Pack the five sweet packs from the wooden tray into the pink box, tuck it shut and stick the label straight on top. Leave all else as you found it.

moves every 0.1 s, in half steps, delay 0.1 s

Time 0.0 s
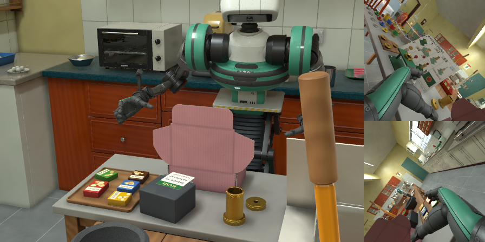C519 R459624637543500410410507457096t515488623i521606624m504606625r487607622l472604602e492630769 L597633586427507432431496573096t515512623i521394624m504394625r487393622l472396602e648646713

hold
Lm500502500
Li498500500m500519499r500511501l500502501
Li496500500m500544485r500542494l502524507
Li495500500m502555462r502563467l506554496
Lm502540457r503550448l507561468
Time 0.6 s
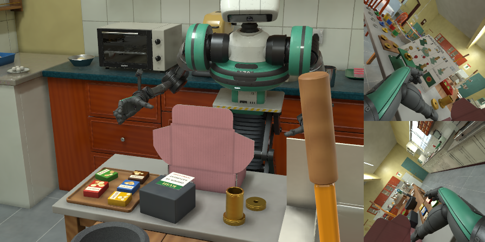C519 R459624637543500410410507457096t515488623i521606624m504606625r487607622l472604602e492630769 L597633586427507432431496573085t515512623i518395624m504429617r487424620l473412608e648646713

Li498500500m502517470l505538455
Ll501511465
Lm500501494l500500486
Lm500500495r500500498l501500496
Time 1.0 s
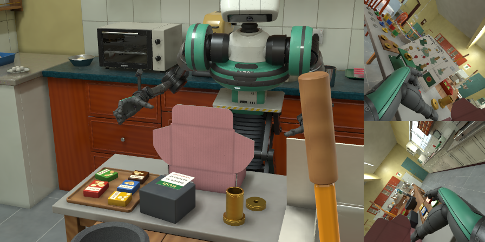C519 R459624637543500410410507457096t515488623i521606624m504606625r487607622l472604602e492630769 L597633586427507432431496573071t515512623i515395624m506457579r490461571l478462564e648646713

Rm500498500 Lr500499496l500499497
Ri498500500m500481499r500489501l500498501 Lr500500498l501500498
Ri496500500m500456485r500458494l502476507 Lr500500498l500499499
Ri495500500m502445462r502437467l506446496 Lr500500499l500499499
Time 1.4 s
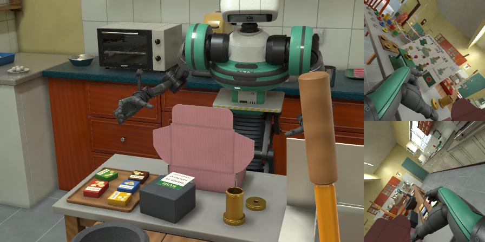C519 R459624637543500410410507457096t515488623i520606624m504593625r487599622l472602603e492630769 L597633586427507432431496573072t515512623i515394624m506457574r490460568l479462560e648646713

Rm502460457r503450448l507439468
Ri498500500m502483470r502478457l505462455
Rl501489465 Lr500500499
Rm500499494l500500486
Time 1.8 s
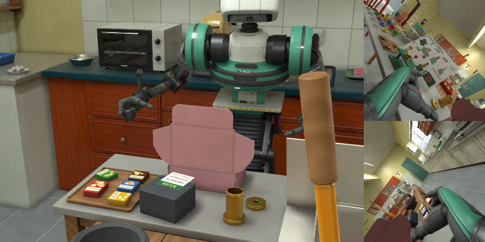C519 R459624637543500410410507457071t515488623i516605624m506544580r490540572l479537570e492630769 L597633586427507432431496573072t515512623i515394624m506457574r490460567l479461560e648646713

Rm500500495r500500498l500502495
Rr500500498l500501497 B503497499
Rr500500498 B511489497
Rr500500498l501500499 B523478494
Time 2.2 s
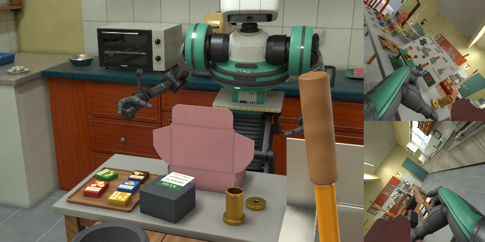C519 R459623637543500410410506457072t515488623i515605624m506544575r490539568l478539561e492630769 L596633586427507432431496573072t515512623i515394624m506457574r490460566l479461560e648646712

B532468491
B538462489
Rr500501499 B539461488
B536465489
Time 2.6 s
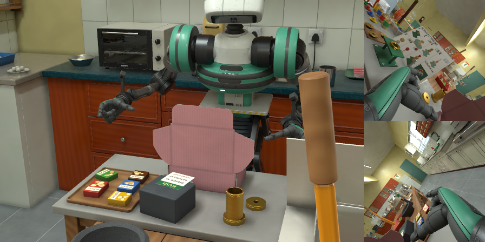C519 R436624629540500408409507460072t515488623i515606624m506544574r490540567l479539560e474630761 L572634574425507434434496575072t515512623i515394624m506457574r490460566l479461560e628646699

B529471492
B520481495
B509492497
hold
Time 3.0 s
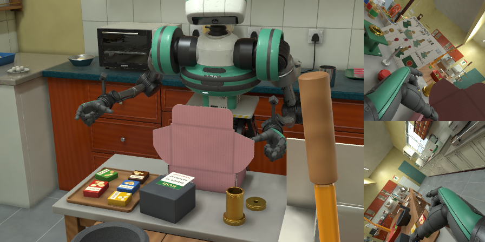C519 R423625625539500408408507461072t515488623i515606624m506544574r490540566l479539560e464630756 L558634567424508435435496576072t515512623i515394624m506457574r490460566l479461560e617646692

hold
hold
hold
hold
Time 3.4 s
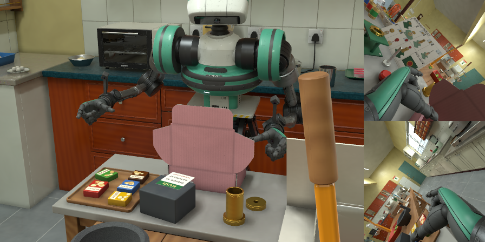C519 R425624626538500408408506462072t515488623i515606624m506544574r490540566l479539560e464630756 L560633568424507435435496576072t515512623i515394624m506457574r490460566l479461560e617646692

hold
hold
hold
hold
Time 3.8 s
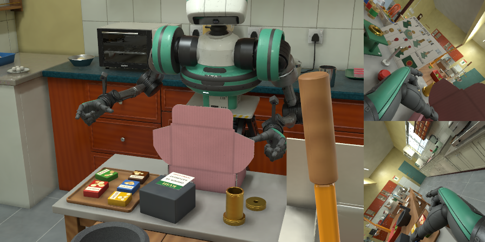C519 R424624626538500408408506462072t515488623i515606624m506544574r490540566l479539560e464630756 L559633568424507435435496576072t515512623i515394624m506457574r490460566l479461560e617646692

hold
R501498499
R503494494497498494500
R505486483488498486500
R507476471481496477500e478510480
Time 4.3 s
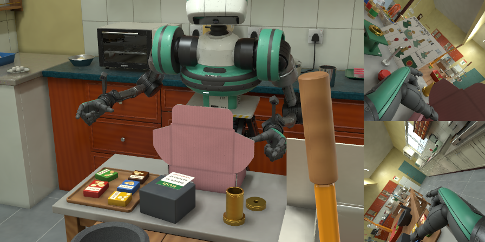C519 R425623625539497408408508461072t515488623i515606624m506544574r490540566l479539560e464631756 L559633568424507435435496576072t515512623i515394624m506457574r490460566l479461560e617646692

R511466461475492466500e469514471
R515456454472490454500e462514465
R517450447467486445500e459518453
R516444441464484439500e451518444
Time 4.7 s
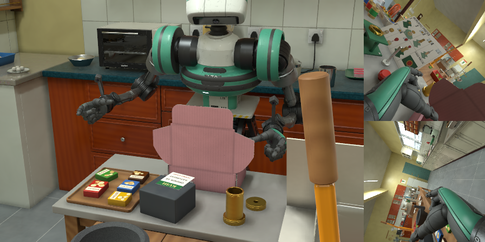C519 R427614617540469414415524453072t515488623i515606624m506544574r490540566l479539560e458634750 L559634568424507435435496576072t515512623i515394624m506457574r490460566l479461560e617646692

R513444436464480431500e445514435
R512446434465476423500e440506430
R509450435467474420500e437498427
R503456435473474417500e437488427
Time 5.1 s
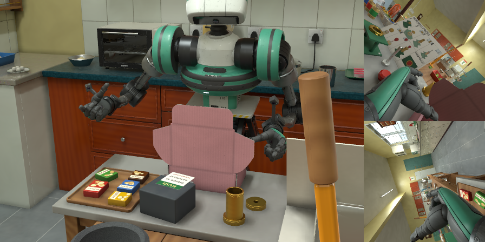C519 R430601604525431432444546432072t515488623i515606624m506544574r490540566l479539560e447636737 L559634568424507435435496576072t515512623i515394624m506457574r490460566l479461560e617646692

R498464435477474416500e435478426
R489474435480474416500e434466427
R478486439484478417500e435456432
R466492446487482420500e438446440 L500498500
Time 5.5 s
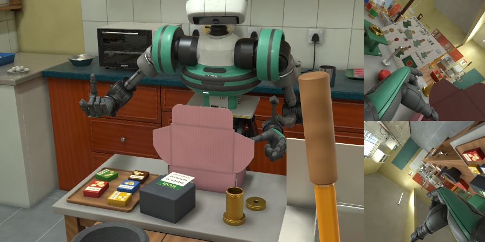C519 R426593590484416448495553415072t515488623i515606624m506544574r490540566l479539560e430631718 L559634568424507435435496576072t515512623i515394624m506457574r490460566l479461560e617646692

R452500455490488423500e443438450
R437504465492496427500e449432458
R424506476490504431500e455430466
R413508490488510437500e462430476
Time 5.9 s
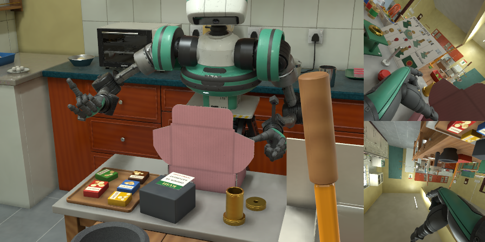C519 R414594583448429452522543412072t515488623i515606624m506544574r490540566l479539560e422621710 L559633568424507435435496576072t515512623i515394624m506457574r490460566l479461560e617646692

R405508505487514441500e468434487
R402504518484518447500e474438495
R403502527483520451500e479444499
R408500534482522458500e485452505
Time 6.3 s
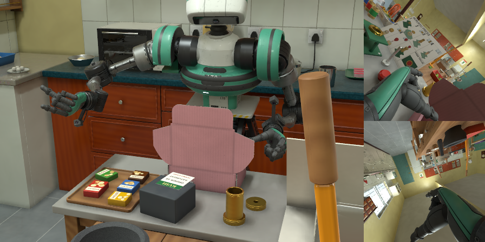C519 R393596585419452467525522406072t515488623i515606624m506544574r490540566l479539560e415608706 L559633568424507435435496576072t515512623i515394624m506457574r490460566l479461560e617646692

R416500537483522465500e489458506
R429496538482520472500e492464506
R443496535485518478500e495476506
R458498527490514485500e496482507
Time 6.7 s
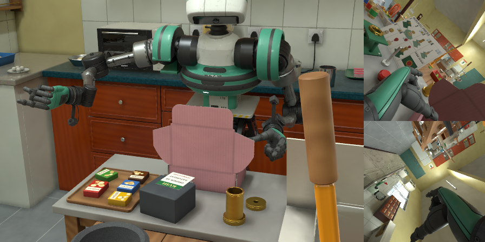C519 R374597595405471487513503401072t515488623i515606624m506544574r490540566l479539560e412598708 L559633568424507435435496576072t515512623i515394624m506457574r490460566l479461560e617646692

R474498516493508490500
hold
R497500503
hold
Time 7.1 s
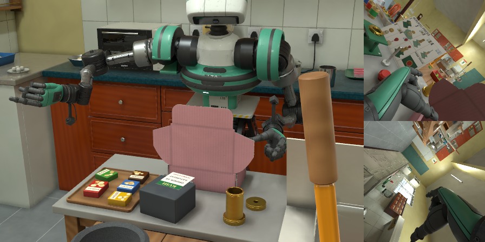C519 R370597597404475491509500400072t515488623i515606624m506544574r490540566l479539560e412596709 L559633568424507435435496576072t515512623i515394624m506457574r490460566l479461560e617646692

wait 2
R500502497500502497500
R498506493497502489500
R495514485491504478500
R496528475486508462500
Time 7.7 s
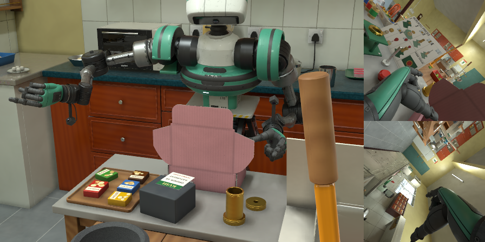C519 R370598597403478492508498400072t515488623i515606624m506544574r490540566l479539560e412597708 L559633568424507435435496576072t515512623i515394624m506457574r490460566l479461560e617646692

R500544465481510444500e511542453
R508562456479510429500e518552443
R524582448479510414500e526558437
R548596443481510403500e534560431
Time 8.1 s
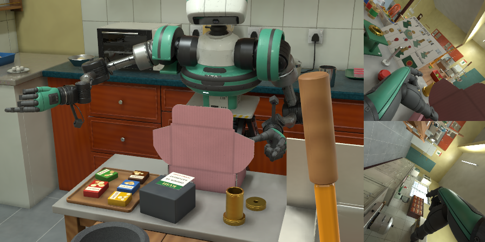C519 R370608590401514499499484401072t515488623i515606624m506544574r490540566l479539560e414604699 L559633568424507435435496576072t515512623i515394624m506457574r490460566l479461560e617646692

R576606436481508395500e543562428
R605606434483504389500e550560429
R629598435486502386500e557556433
R646580440489498389500e560550438
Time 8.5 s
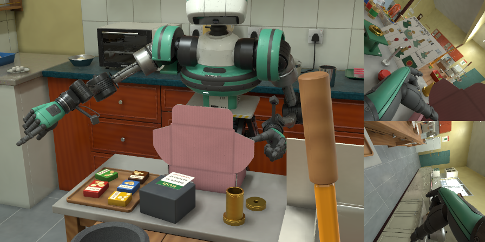C519 R389634575445583496476480405072t515488623i515606624m506544574r490540566l479539560e426620680 L559633568424507435435496576072t515512623i515394624m506457574r490460566l479461560e617646692

R652560448492494394500e560544447
R644538457492492405500e558538456
R626518467493492420500e550530464
R601506477496494436500e542520473
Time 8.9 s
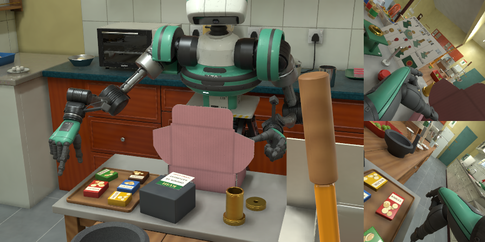C519 R422646564514598489470494405072t515488623i515606624m506544574r490540566l479539560e438628670 L559633568424507435435496576072t515512623i515394624m506457574r490460566l479461560e617646692

R569500485497494456500
R537498493498496476500
hold
hold
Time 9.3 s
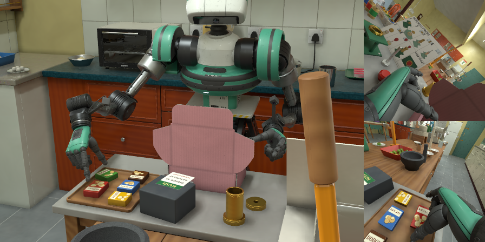C519 R435647561540591488473500404072t515488623i515606624m506544574r490540566l479539560e441630668 L559633568424507435435496576072t515512623i515394624m506457574r490460566l479461560e617646692

hold
hold
hold
R494526495t500502500i500499500
R490552490t500505501i500496501
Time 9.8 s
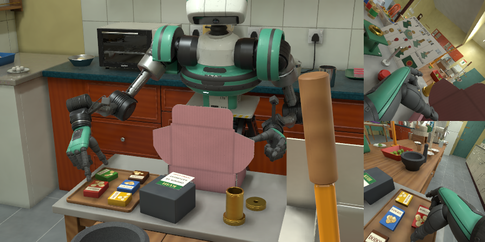C519 R435647561541591488473500404072t515488623i515605624m506544574r490540566l479539560e442630668 L559633568424507435435496576072t515512623i515394624m506457574r490460566l479461560e617646692

R493558493t500505501i500495501
R497544497
R500534500
R501526501
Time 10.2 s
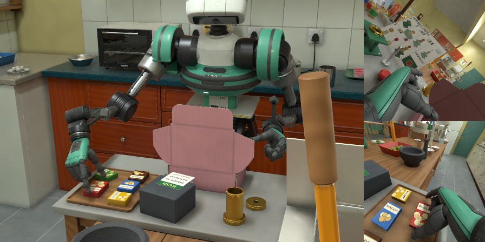C519 R434657559541591489473500404064t515493624i515600625m506544574r490540566l479539560e443631668 L559633568424507435435496576072t515512623i515394624m506457574r490460566l479461560e617646692

hold
R499504501
hold
hold
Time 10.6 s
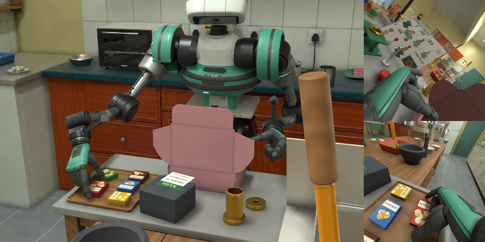C519 R434660560541591488473500404063t515493624i515600625m506544574r490540566l479539560e444632668 L559633568424507435435496576072t515512623i515394624m506457574r490460566l479461560e617646692

R500498500t500504500i500496500
Rt500509500i500490500
Rt500513500i500487500
Rt500506500i500498500
Rt500506501i500494501m500500499r500500499l500500499
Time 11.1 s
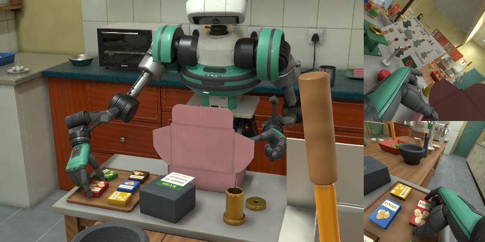C519 R434660560541591488473500404050t515502624i516590625m506544574r490540566l479539560e444632669 L559633568424507435435496576072t515512623i515394624m506457574r490460566l479461560e617646692

Rt500509501i500489501m500500497r500500497l500500497
R500494500t500511500i500485500 L498494496499502499500
R500470500i500487500m500500497r500500497l501500497 L491460481490508493500
R504442504m500500497r500500497l501501497 L482422461480514487500
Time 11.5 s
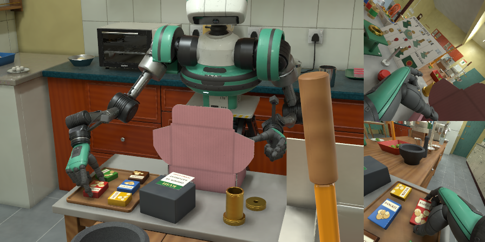C519 R434660560541591488473500404047t515504625i515588626m506544572r490540564l479539558e444632668 L559633568424507436435497576072t515512623i515394624m506457574r490460566l479461560e617646691

R522434526t501512500i501489500m500500497r500500497 L477400454475516482500e561490390
R541444552m500500497r500500497l500500498 L477398457475516480500e567476384
R556460572500502500500m500500497r500500497l500500498 L479394464477516478500
R564472581 L479392470475514477500
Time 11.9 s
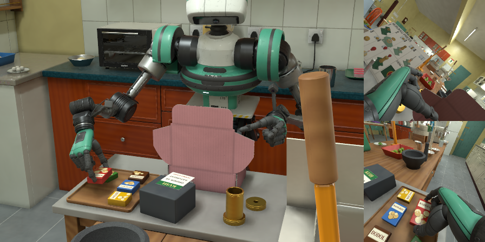C519 R438648565540591488473500404047t515504624i515588626m506544568r490540561l479540554e442633672 L554615560418507443445516582072t515512623i515394624m506457574r490460566l479461560e628644671

R568482585t500511500m500500497r500501497l500501498 L481392474476514475500
R568484585501500499500 L481396477479514472500e557416400
R571484585 L482402484479512470500e559398410
R574484579501500499500m500501498r500501499l500501499 L483408489480510468500e551388425
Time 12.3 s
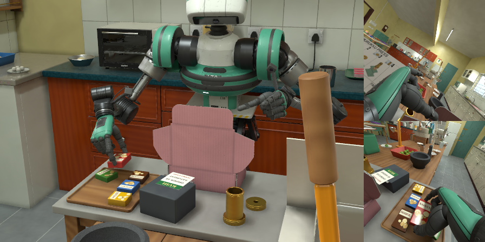C519 R452644582540591487471499404047t515504624i515588626m506544565r490541557l479541552e442640687 L550593554414513451459539582072t515512623i515394624m506457574r490460566l479461560e640631649

R584484559501502499500 L484420493485510467500e545382440
R596486532 L488428495487510466500e540374458
R606490503r499502499 L493442496492510465500e533376473
R608490483 L496452496495510465500e521388484
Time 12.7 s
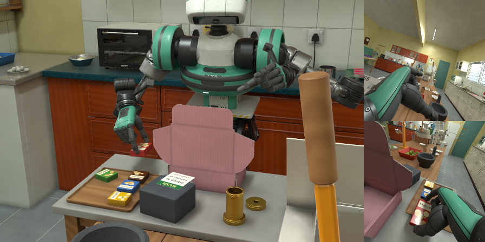C519 R472640594540591487470499405048t515504624i515588626m506545563r490542556l478541551e447645692 L546576553416530455479558579072t515512623i515394624m506457574r490460566l479461560e651600634

R608492475503500500500 L500466497497510465500e514416494
R607492474 L506474500500512465500
R605496472500502500500 L507484504502516466500
R604496468 L507490507503520467500
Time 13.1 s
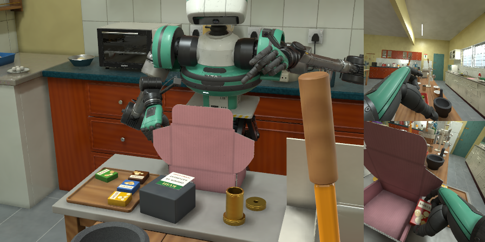C519 R492639589540591488470501405048t515504624i515588626m506545563r490543556l478542551e454646683 L546571552422548460498562579072t515512623i515394624m506457574r490460566l479461560e653589633

R605498467e543490445 L506498508505524469500
R605498467e518474437 L506502511506526473500
R605500467e502460431 L506506514505530477500
R599506470500502500500e499456431 L505506515504534481500
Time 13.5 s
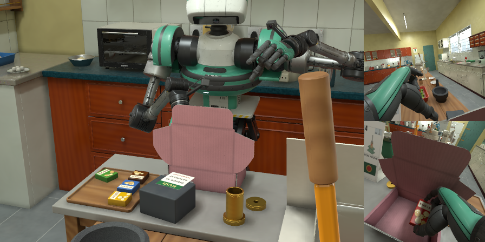C519 R514639582540591487469500405048t515504624i515588626m506545563r490543556l478542551e462643671 L548570554429565473523557579072t515512623i515394624m506457574r490460566l479461560e652586632

R583532473e505470453 L505502515501538487500
R562564481e515496487 L502500515500538494500
R534586490e512516517 L499498513496538499500
R511588497e502522530 L499494510492538503500
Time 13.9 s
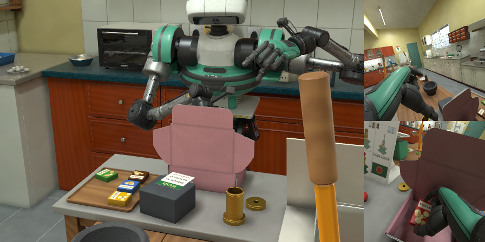C519 R531646576539591487468500405048t515504624i515588626m506545563r490543556l478542551e464638660 L549572558432572491547553570072t515512623i515394624m506457574r490460566l479461560e650588629

R497570500e495518528 L499492507489538506500
R497542503e496512519 L499492504488534508500
R499520501e497506509 L499494501492520506500
Re497502503
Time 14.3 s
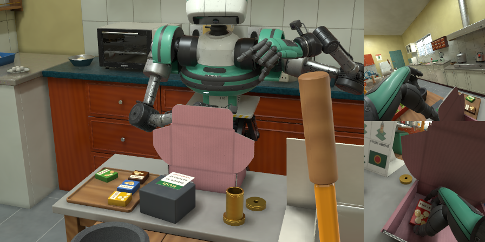C519 R533660576540591487468500405048t515504624i515588626m506545563r490543556l478542551e464641665 L549570560429570505562560552072t515512623i515394624m506457574r490460566l479461560e645595623

R499502501500502500500
R499502501 L500500500500500500500
hold
hold
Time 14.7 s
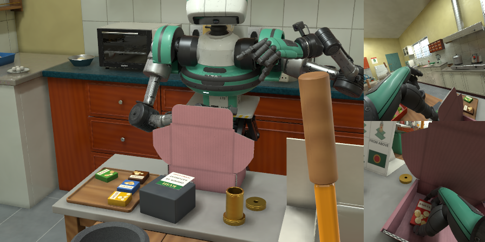C519 R533660576540591486468500405048t515503624i516588626m506545563r490543556l478542551e464641665 L549570560428569506562561549072t515512623i515394624m506457574r490460566l479461560e644596623

Rt500509500i500492500 L499496499490512505500t500497501i500502501
Rt500503500i500497500 L497494497482524511500t500492502i500508502
Rt500499500i500501500 L496496493479530513500t500489501i500512501
R499496499t500498500i500501500 L495496490478528512500t500488500i500511500
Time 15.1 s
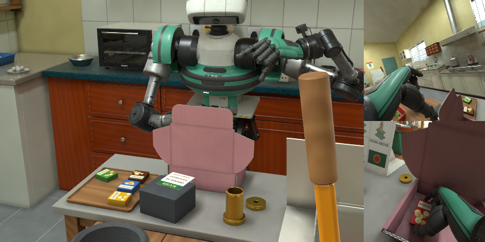C519 R533660576540591486468500405049t515503624i516589625m506545563r490543556l478542551e464641665 L549569559425566508564568537063t515507625i515402626m506457574r490460566l479461560e639601619

R500470500t500498500i500501500 L497498489475526512500t500490500i500507499
R499438501t500498500i500502500 L497502489473524511500t500489500i500508500
R493412502499496501500t500495500i500506500m500500502r500499501l500499501 L497508489472524509500t500496500i500504500
R485402505497490506500t500495500i500507500m500499506r500499502 L495512490471524508500t500493500i500508500m500500497r500499498l500500498
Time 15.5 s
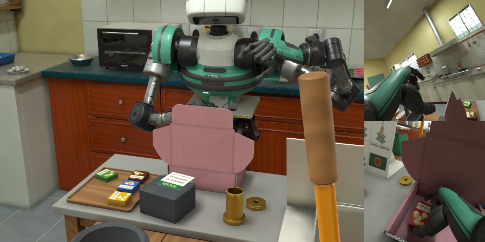C519 R532655576540591486467500405052t515500624i516590625m506545563r490543556l478542551e464640664 L548569557422562511563576515046t515495625i515411626m506457574r490460566l479461560e632605614

R466424510495480512500r500498506l501498505e463470482 L494518489469524504500t500498500i500502500m501500500r500499500l501500500
R448456517492472514500m500500506r500499504l501499504 L497526489469522501500t500497500i500502500m500500501
R437482521489468517500i500501500m500500506l501498504 L497532489470522500500t500493500i500507500m500500499r500500499l500500499
R437494521489466517500r500498503l501499503 L498540490470524497500t499500500i500501500m500500501r500501500l500500501
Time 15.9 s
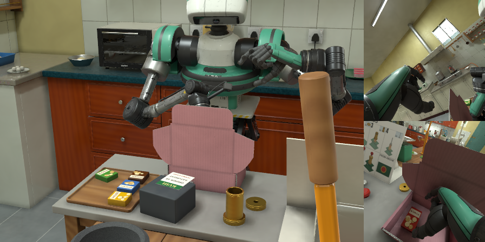C519 R526640578535593488480494402060t515495624i515597625m506544569r490541561l478540555e458635661 L548573555421561511560579487038t515490625i515417626m507457574r490459566l479461559e623607609

R438498519491466519500r500498503 L501548493471524493500t500502500i500498500l500500501
R440498521491466519500m500500501r500499503 L505554494473524488500m500500501r500500501l500500501e478484482
R440500521491468519500l500500501 L510562495477526484500e480482484
R439500522491468519500r500501502l500500501 L513564495480526481500e477480484
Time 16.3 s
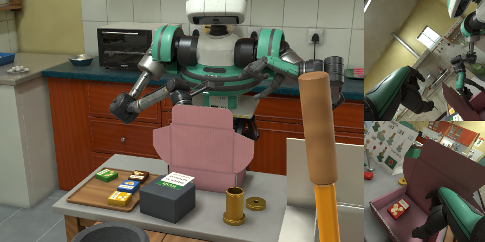C519 R513639582525596488505486401060t515495624i515598625m506544574r490539564l479538558e444632668 L548583553426566511558571461037t515489625i515417626m506457574r490460566l479461560e617606605

R439500522489466517500 L515570498484528479500e475484485
R439500522489466517500l500501501 L521572501486528476500e478484485
R437500521492468517500 L526574502491528475500e481482488
R438500519491468519500 L526564505495526476500e488476489
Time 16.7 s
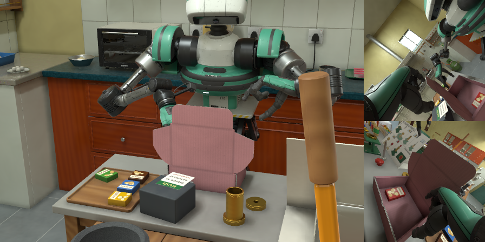C519 R499639587515598485531481407060t515495624i515598625m506544574r490540566l479539559e432627677 L552598552439577515558557441038t515490625i515417626m506457574r490460566l479461560e612602602

R438500519491466519500 L519540504498518485500
R438504519491466519500 L509514503498506493500
R437502518489466517500 L501500501
R437504518489468517500
